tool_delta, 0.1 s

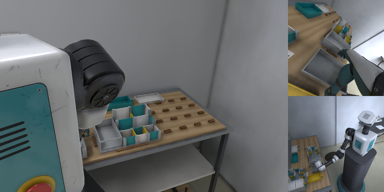R -308 604 789, 0 100 0, 92 0 40, 96, tips 15 -22 118, 21 116 118, 4 117 119, -13 117 115, -28 111 97. Base. Camera 692, 2 44 90, 100 -3 0

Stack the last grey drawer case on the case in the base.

R501499509500500500500t500501500m500500499r500500500l500503498
